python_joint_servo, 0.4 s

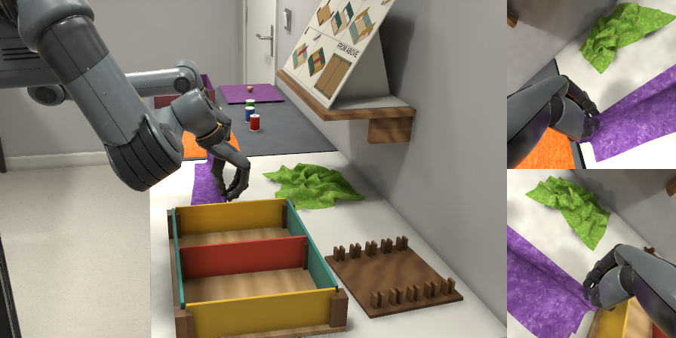R joints 21 34 -68 109 4 -82 87, 438 -54 893, -16 3 -99, 96 -21 -16, 0, tips 17 39 122, 24 53 124, 6 52 124, -13 49 121. L joints 1 25 -18 103 20 -68 9, 513 244 894, -16 3 -99, -96 22 16, 0, tips 17 -40 122, 24 -55 124, 6 -54 123, -13 -50 121. Torso joints 818. Base. Camera 39 -1104 1416, 37 84 -38, 91 -40 0
right.servo_j([0.374, 0.598, -1.181, 1.910, 0.078, -1.439, 1.520])
right.gripper.move(0.000)
right.move_thumb(0.017, 0.039, 0.122)
right.move_index(0.024, 0.053, 0.124)
right.move_middle(0.006, 0.052, 0.124)
right.move_ring(-0.013, 0.049, 0.121)
left.servo_j([0.013, 0.428, -0.310, 1.793, 0.342, -1.180, 0.163])
left.gripper.move(0.000)
left.move_thumb(0.017, -0.040, 0.122)
left.move_index(0.024, -0.055, 0.124)
left.move_middle(0.006, -0.054, 0.123)
left.move_ring(-0.013, -0.050, 0.121)
torso.move(0.818)
base.move(0.000, 0.000, 0.000)

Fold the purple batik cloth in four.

right.servo_j([0.443, 0.549, -1.144, 1.704, 0.242, -1.321, 1.435])
right.move_thumb(0.018, 0.045, 0.120)
right.move_index(0.024, 0.049, 0.123)
right.move_middle(0.006, 0.051, 0.123)
left.servo_j([0.198, 0.384, -0.361, 1.514, 0.377, -1.180, 0.149])
left.move_thumb(0.018, -0.046, 0.120)
left.move_index(0.024, -0.050, 0.123)
left.move_middle(0.006, -0.053, 0.123)
left.move_ring(-0.013, -0.051, 0.121)
